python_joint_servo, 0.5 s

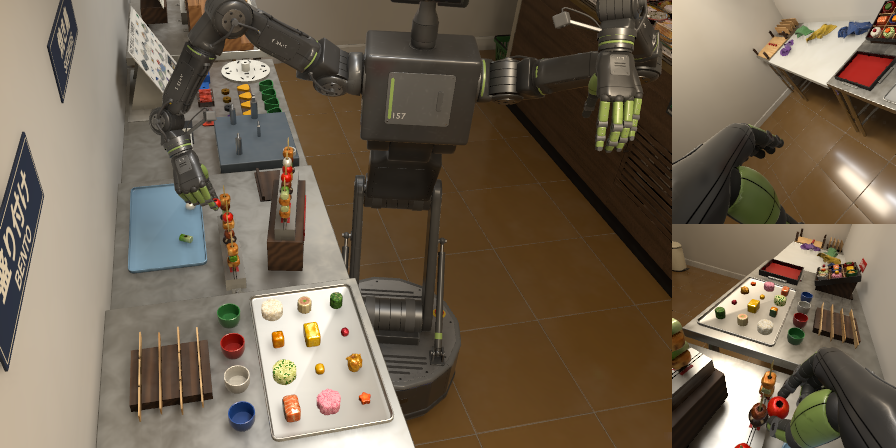R joints -28 136 -53 98 52 58 73, 306 -490 192, -9 41 -91, 98 20 -1, 10, tips 15 29 125, 15 64 126, 7 43 69, -10 41 61, -21 40 56. L joints 132 51 -86 85 92 -98 35, 483 289 553, 0 0 -100, -100 0 0, 96, tips 15 12 123, 21 -106 124, 4 -106 125, -13 -107 122, -28 -104 102. Torso joints 464. Base. Camera 1566 -160 1161, -78 -2 -63, -5 100 3
right.servo_j([-0.494, 2.368, -0.928, 1.717, 0.903, 1.013, 1.271])
right.gripper.move(0.010)
right.move_thumb(0.015, 0.029, 0.125)
right.move_index(0.015, 0.064, 0.126)
right.move_middle(0.007, 0.043, 0.069)
right.move_ring(-0.010, 0.041, 0.061)
right.move_little(-0.021, 0.040, 0.056)
left.servo_j([2.299, 0.889, -1.507, 1.487, 1.613, -1.703, 0.602])
left.gripper.move(0.096)
left.move_thumb(0.015, 0.012, 0.123)
left.move_index(0.021, -0.106, 0.124)
left.move_middle(0.004, -0.106, 0.125)
left.move_ring(-0.013, -0.107, 0.122)
left.move_little(-0.028, -0.104, 0.102)
torso.move(0.464)
base.move(0.000, 0.000, 0.000)

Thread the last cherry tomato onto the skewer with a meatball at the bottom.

right.servo_j([-0.488, 2.368, -0.864, 1.696, 0.834, 1.011, 1.310])
right.gripper.move(0.000)
right.move_thumb(0.017, 0.034, 0.123)
right.move_index(0.015, 0.059, 0.124)
right.move_middle(0.007, 0.043, 0.068)
right.move_ring(-0.010, 0.041, 0.062)
right.move_little(-0.021, 0.040, 0.055)
left.servo_j([2.298, 0.891, -1.507, 1.488, 1.613, -1.702, 0.603])
